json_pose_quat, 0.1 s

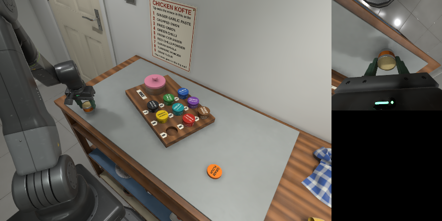R 366 343 49, 13 11 -99, -62 79 0, 49. Base. Camera 81 -370 701, 55 44 -71, 63 -78 0
{"arm": {"position": [0.366, 0.343, 0.049], "rotation": [0.081, -0.326, 0.942, 0.029], "gripper": 0.049}, "base": [0.000, 0.000, 0.000]}

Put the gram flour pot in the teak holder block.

{"arm": {"position": [0.366, 0.343, 0.050], "rotation": [0.082, -0.326, 0.941, 0.029], "gripper": 0.037}}
